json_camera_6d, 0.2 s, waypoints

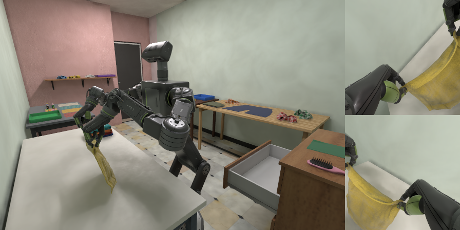R -462 78 892, 20 98 3, -71 17 -69, 0, tips 15 41 125, 16 55 126, 6 45 63, -10 43 56, -22 42 51. L -325 125 707, -2 97 24, 92 -8 38, 0, tips 15 -42 122, 17 -57 124, 6 -45 63, -10 -43 56, -22 -42 51. Base. Camera 1370, -2 -96 -27
{"right": {"position": [-0.462, 0.078, 0.892], "rotation": [0.679, -0.118, -0.724, -0.706, 0.166, -0.689], "gripper": 0.000, "thumb": [0.015, 0.041, 0.125], "index": [0.016, 0.055, 0.126], "middle": [0.006, 0.045, 0.063], "ring": [-0.010, 0.043, 0.056], "little": [-0.022, 0.042, 0.051]}, "left": {"position": [-0.325, 0.125, 0.707], "rotation": [-0.388, -0.229, 0.893, 0.921, -0.081, 0.380], "gripper": 0.000, "thumb": [0.015, -0.042, 0.122], "index": [0.017, -0.057, 0.124], "middle": [0.006, -0.045, 0.063], "ring": [-0.010, -0.043, 0.056], "little": [-0.022, -0.042, 0.051]}, "base": [0.000, 0.000, 0.000]}

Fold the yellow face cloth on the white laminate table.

{"right": {"position": [-0.526, 0.144, 0.864], "rotation": [0.666, -0.119, -0.736, -0.710, 0.203, -0.675], "gripper": 0.000, "thumb": [0.020, 0.081, 0.102], "index": [0.025, 0.013, 0.101], "middle": [0.006, 0.044, 0.063], "ring": [-0.010, 0.043, 0.056], "little": [-0.021, 0.042, 0.051]}, "left": {"position": [-0.389, 0.192, 0.678], "rotation": [-0.388, -0.240, 0.890, 0.921, -0.117, 0.371], "gripper": 0.000, "thumb": [0.020, -0.074, 0.104], "index": [0.023, -0.025, 0.106], "middle": [0.006, -0.045, 0.063], "ring": [-0.010, -0.043, 0.056], "little": [-0.021, -0.041, 0.051]}, "base": [0.000, 0.000, 0.000]}
